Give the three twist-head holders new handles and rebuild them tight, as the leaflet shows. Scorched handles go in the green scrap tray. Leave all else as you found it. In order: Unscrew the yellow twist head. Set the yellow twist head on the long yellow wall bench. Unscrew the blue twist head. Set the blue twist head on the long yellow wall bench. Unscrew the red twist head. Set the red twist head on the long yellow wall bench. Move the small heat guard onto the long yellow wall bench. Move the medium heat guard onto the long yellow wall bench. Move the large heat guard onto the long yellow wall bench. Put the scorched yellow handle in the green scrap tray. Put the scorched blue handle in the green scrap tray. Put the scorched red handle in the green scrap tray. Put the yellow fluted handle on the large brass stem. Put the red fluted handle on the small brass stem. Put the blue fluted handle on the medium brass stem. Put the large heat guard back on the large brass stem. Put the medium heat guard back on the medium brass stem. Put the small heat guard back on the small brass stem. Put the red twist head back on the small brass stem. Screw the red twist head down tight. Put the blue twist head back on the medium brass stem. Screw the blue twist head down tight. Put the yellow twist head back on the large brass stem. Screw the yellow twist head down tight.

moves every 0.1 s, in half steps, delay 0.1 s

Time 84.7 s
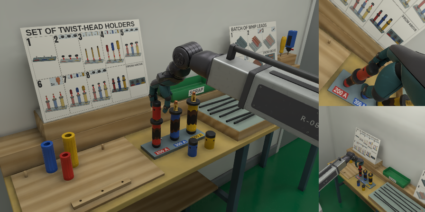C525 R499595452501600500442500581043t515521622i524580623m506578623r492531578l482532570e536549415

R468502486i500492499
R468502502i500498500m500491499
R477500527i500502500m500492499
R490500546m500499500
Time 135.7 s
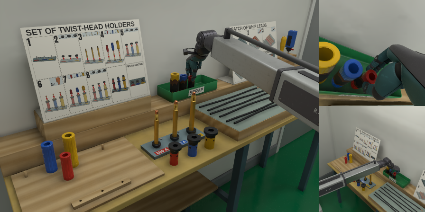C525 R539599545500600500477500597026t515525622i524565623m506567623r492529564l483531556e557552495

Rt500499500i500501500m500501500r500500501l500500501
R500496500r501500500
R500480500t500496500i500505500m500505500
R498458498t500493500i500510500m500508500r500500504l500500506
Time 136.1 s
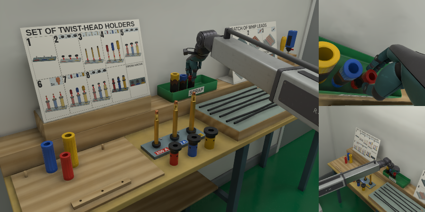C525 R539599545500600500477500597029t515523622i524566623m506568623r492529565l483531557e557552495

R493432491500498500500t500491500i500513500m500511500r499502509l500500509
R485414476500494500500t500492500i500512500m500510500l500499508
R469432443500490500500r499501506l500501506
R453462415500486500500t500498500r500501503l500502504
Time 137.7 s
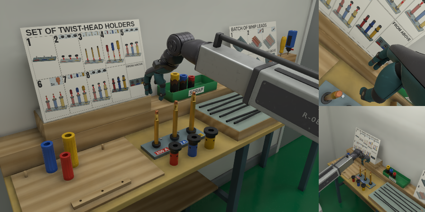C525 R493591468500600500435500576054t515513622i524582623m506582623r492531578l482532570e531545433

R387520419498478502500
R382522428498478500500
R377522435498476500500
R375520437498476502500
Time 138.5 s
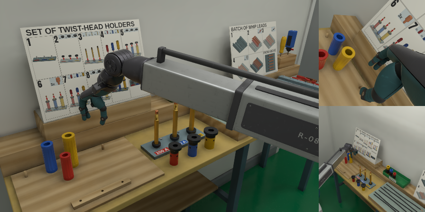C525 R443599437501600500414500551054t515513622i524582623m506582623r492531578l482532570e492552414

R416514458500484502500
R442510473500488502500
R470504488
hold
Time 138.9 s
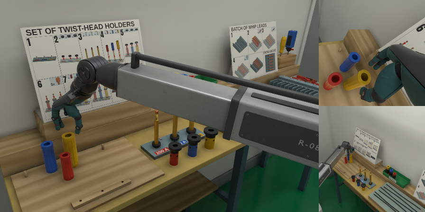C525 R427602428500600500409500541054t515513622i524582623m506582623r492531578l482532570e476555409

hold
hold
hold
R499516506t500502500i500497500m501498500
R499534508t500505500i500494500m501495500
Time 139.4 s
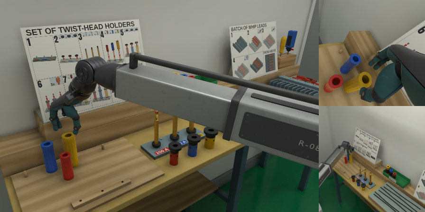C525 R426603428500600500409500541053t515513622i524581623m506582623r492531578l482532570e475556409

R499540508m500495500
R500536504i500495500m500495500
R502522502i500495500m500495500
R502506502t500501500i500495500m500495500
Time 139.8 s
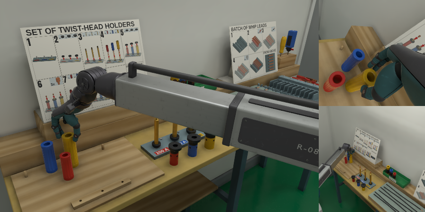C525 R426610429500600500409500541042t515518622i524574623m506575623r492531578l482532570e475562409

Rt500502500i500495500m500495500
Rt500503500i500495500m500495500
Rt500505500i500495500m500495500
Rt500501500i500497500m500499500
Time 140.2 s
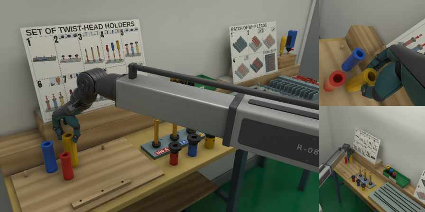C525 R426610429500600500409500541036t515519622i524569623m506570623r492531578l482532570e475562409

Rt501508498i499497499m500497498r500500499l501500500
Rt501516496i499494499m500493498r500499496l501499497
Rt502522494i498491498m499490497l502499496
Rt502520495i499490498r500499496l502499496
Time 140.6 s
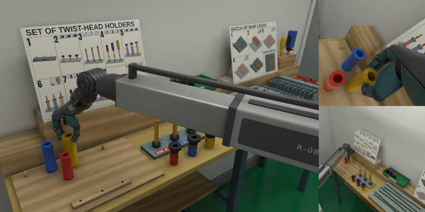C525 R426610429500600500409500541033t515521622i524569623m506569623r492531576l483531567e475562409

Rt502521494i499488497m499488496r500499496l502499496
Rm500489496r500499496l501499496
Rr500499496l501499496
Ri498489498r500499496l501500497
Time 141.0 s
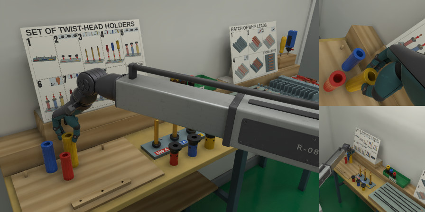C525 R426610429500600500409500541032t515521622i524568623m506568623r492529571l484530562e475562409

Rm500490497r500499496l500500497
hold
Rr500499496l500501498
R502498502
Rr500500496l500501499
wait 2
R502470502
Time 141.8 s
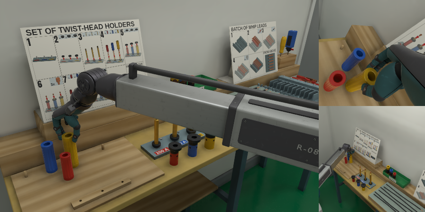C525 R426610429500600500409500541032t515521622i524568623m506569623r492528565l483531557e475562409

R504442503t501521494r500501497l501500500
R524428511500502500500
R545428523500506500500
R575426539500510500500
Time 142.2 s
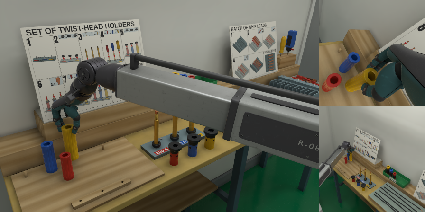C525 R429599430500600500409500542032t515521622i524568623m506569623r492529564l483531556e479551410

R599428550498514500500
R614434554498516500500
R618440556500516498500
R618444558500516498500
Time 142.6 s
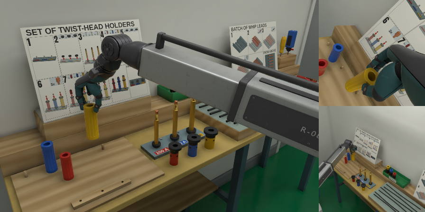C525 R446586439499600500413499550032t514521622i524568623m506569623r493529564l483531556e494542415

R618448560500516498500
R621448562500518498500
R622450559500518498500
R620450560500516498500
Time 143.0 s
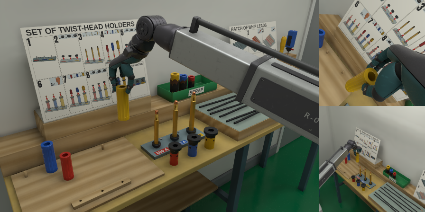C525 R471575451499600500420499560032t514521622i524568623m506569623r493529564l483531556e514532422

R620450560500516500500
R620452560500518500500
R622456559500518498500
R623458561500518498500
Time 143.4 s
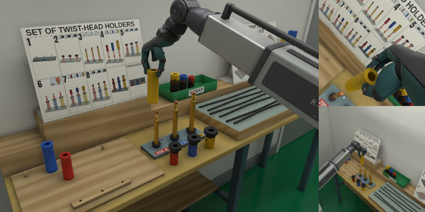C525 R497565463499600500428499569032t514521622i524568623m506569623r493529564l483531556e535524429

R623464561500518498500
R616476560500516498500
R605490553500514498500
R575510537500510498500
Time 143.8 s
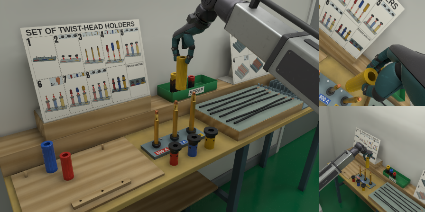C525 R525557477499600500438500578032t514521622i524568623m506569623r493529564l483531556e559517439

R543526523502506498500
R515522510t503520494m500489496r499500499
R504508503
hold
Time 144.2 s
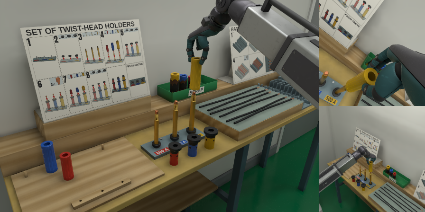C525 R533561481500600500441499580032t514521622i524568623m506569623r492529564l483531556e563521440

hold
hold
hold
R498502502
R496502502
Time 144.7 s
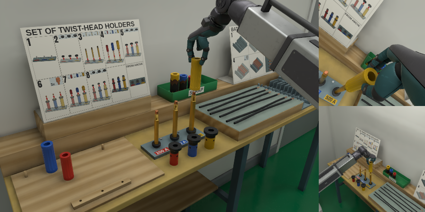C525 R533561481500600500441500581032t515521622i524568623m506569623r492529564l483531556e563521440

hold
hold
hold
R500508500500502500500
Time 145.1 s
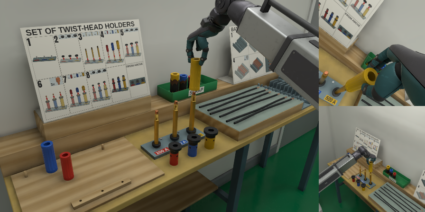C525 R533561481500600500441500581032t515521622i524568623m506569623r492529564l483531556e562521440

R498516500
R498526500502502500500
R498534500
R500538500
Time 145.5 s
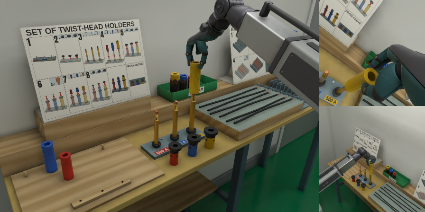C525 R532566481500600501442499581032t515521622i524568623m506569623r492529564l483531556e562526439

R500538502
R500538502
R500542500
R500554500
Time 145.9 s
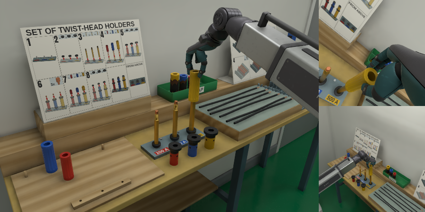C525 R532574481500600501442499581032t515521622i524568623m506569623r492529564l483531556e562531439

R500566500
R500578502
R500584502
R500586500
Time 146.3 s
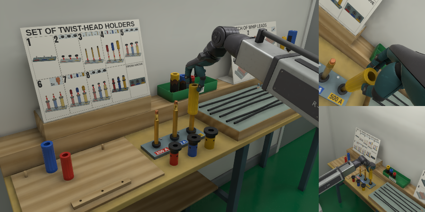C525 R532589481500600501442499581032t515521622i524568623m506569623r492529564l483531556e563542438

R500580500
R500562500
R500542500t501520495l500500501
R500522500
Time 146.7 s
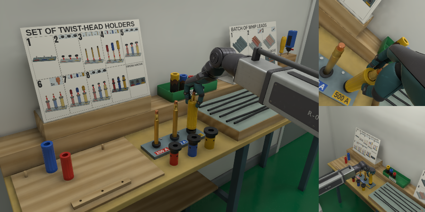C525 R533605481500600501442499581032t515521622i524568623m506568623r492529564l483531556e563558438

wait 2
Rt501510498i499494499m500495498r500500499
Rt501500500i500501500m500501500r501500500l501500500
R498500502t500499500r500501500l501500500
R498498502r499500500l499500500
R500486500t500499500i500501500m500501500r499500500l499500500
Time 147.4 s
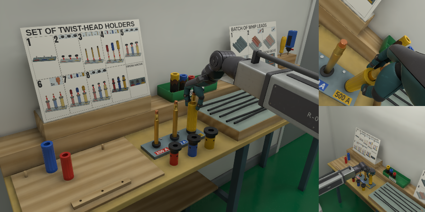C525 R532605481500600501442499581036t515519622i524570623m506570623r492529564l483531556e563558438

R500472500
R500456502t500496500i500505500m500505500l501500501
R496444500t500494500i500510500m500510500r500501504l501500506
R481442490500502500500t500493500i500511500m500510500r500501506l501500509
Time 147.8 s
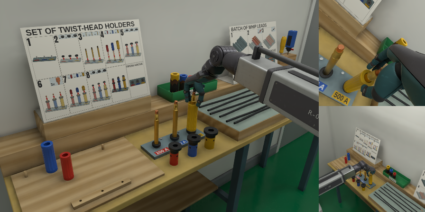C525 R532600481500600501442499581039t515518622i524572623m506572623r492529565l482531557e563554438

R459448475498504500500t500496500i500507500l500500505
R428466455498506500500t500499500r500501503l500501507
R402486438500508500500t500501500r500501503l500501506
R386504430500510500500r500501503
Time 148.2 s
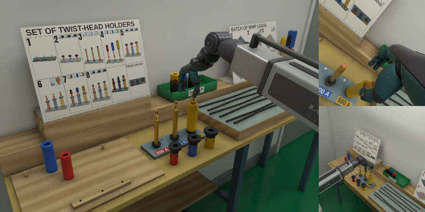C525 R521589474500600501445499583055t515512622i524582623m506582623r492531572l482531565e550545430

R382514428500512500500r499501503
R382520426498510500500r499500502l500501502
R384524426498510502500r500500502l500501502
R386528428500510502500l501501502
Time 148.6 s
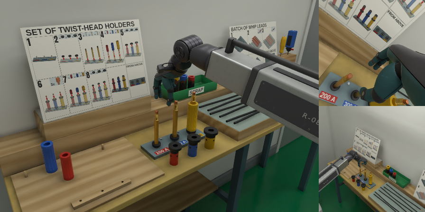C525 R500592460500600501451500587054t515513622i524582623m506582623r491532576l481531569e534547419

R384528428500510502500r500500501
R384530428498510500500r500500501
R386528430498510500500
R386528428500510500500
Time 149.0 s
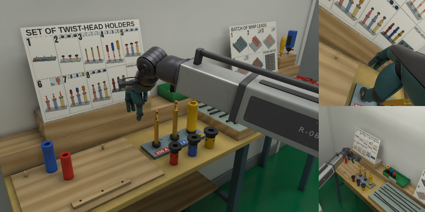C525 R473598442500600500459500591054t515513622i524582623m506582623r491532578l482532570e505553403

R386528428500510502500
R384528428498510502500
R386530430498510502500
R393526433498510502500
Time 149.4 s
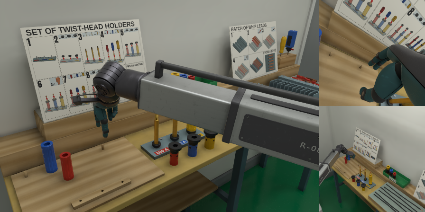C525 R451604428500600500466500594054t515513622i524582623m506582623r492532578l482532570e487556393

R402524438498510500500
R424520453500508500500
R450514468
R476504485
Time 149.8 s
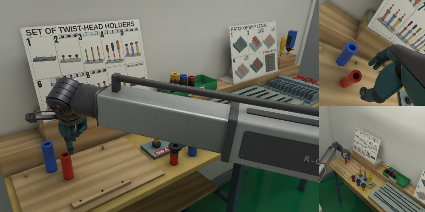C525 R431609414500600500473500596054t515513622i524582623m506582623r492532578l482532570e466561381

hold
hold
hold
hold
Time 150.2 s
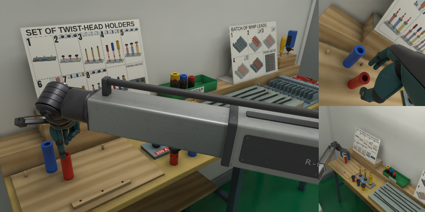C525 R428610412500600500473500596054t515513622i524582623m506582623r492532578l482532570e463561379

hold
R502498504
hold
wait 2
R499516504t500504500i500499500m500496500
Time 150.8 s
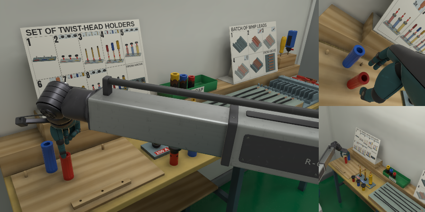C525 R428609412500600500473500596054t515513622i524582623m506582623r492532578l482532570e463561380

R497534506498500500500t500505500i500497500m500495500
R499542506m500495500
R500538504m500494500
R500522502i500497500m500494500
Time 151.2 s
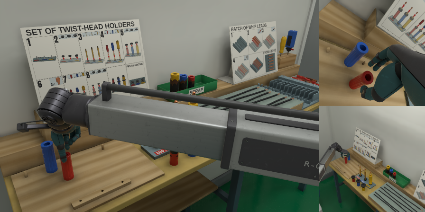C525 R427616413500600499473501596046t515517622i524579623m506577623r492532578l482532570e463567381

Rt500501500m500494500
Rt500502500i500497500m500494500
Rt500503500i500495500m500494500
Rt500505500i500492500m500494500
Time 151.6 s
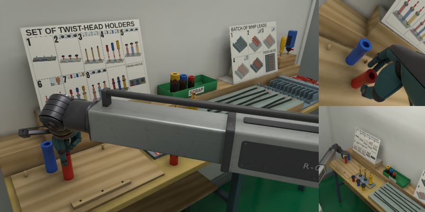C525 R427618413500600499473500596039t515519622i524576623m506569623r492532578l482532570e463568381

Rt500505500i500492500m500494500
Rt500505500i500492500m500494500
Rt500500499i500493500m500499500
Ri500492499m500500499
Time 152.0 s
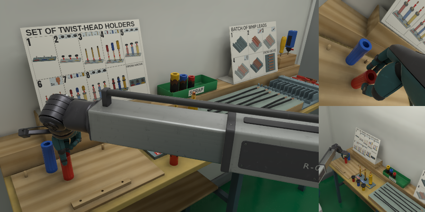C525 R427618413500600499473500596029t515522623i524568623m506564624r492532578l482532570e463568381

Ri500493499
Rt500505500i499498500m500496499
Rt501514497i499497499m500493498r500499497l501500498
Rt502522494i498494498m499490496r500499496l501499496
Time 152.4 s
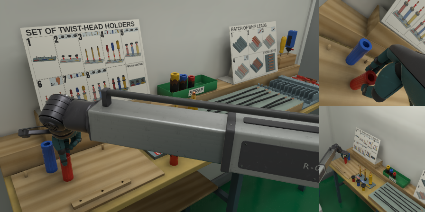C525 R427618413500600499473500596027t515521622i524562623m507563623r492532578l482532570e463568381

Rt502522494i498490498m499489496r500499496l502499496
Rt501515497i499493499m499492497r500499496l502499496
Rt501514497r500499496l502500496
R502496502r500499496l501499496
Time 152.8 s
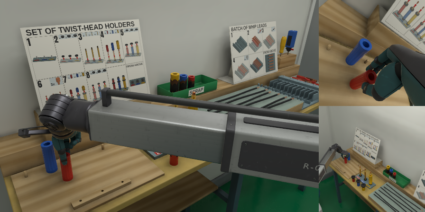C525 R427618413500600499473500596024t515523622i524563623m506563623r492530574l483531566e463568381

R502472502t501515496r500499496l501499496
R504446503r500499496l500500496
R516438512500498500500r500499496
R535442524500496500500r500499496
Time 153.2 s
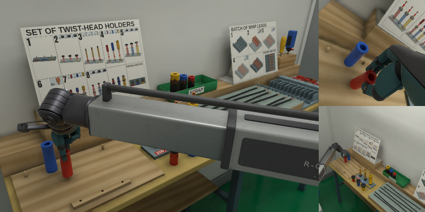C525 R428613413500600499473500596025t515523622i524562623m506562623r492529570l484530560e463564381

R561440539500492500500t501517495i499492498m500491496r500500496l500501498
R583438550500488500500t501519494m500490496r500500496
R594438557500486500500t502521494i498490498m500489496
R598440560500486498500r500500497
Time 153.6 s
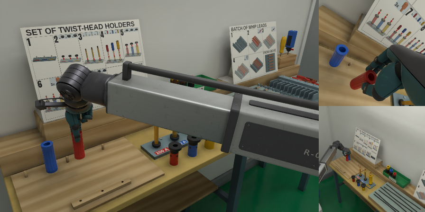C525 R442598422499600500466500594024t515523622i524562623m506562623r492529565l483531557e481550390

R602442562500486498500m499489495
R603444564500486500500
R603448564500486500500
R603448564500486498500
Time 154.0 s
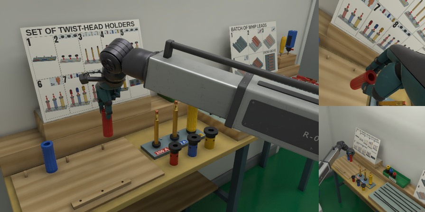C525 R460588433500600500457500590024t515523622i524562623m506562623r492529564l483531557e497543398

R605450564500486498500
R605456564500486500500
R598466558500486500500
R587476554500488500500
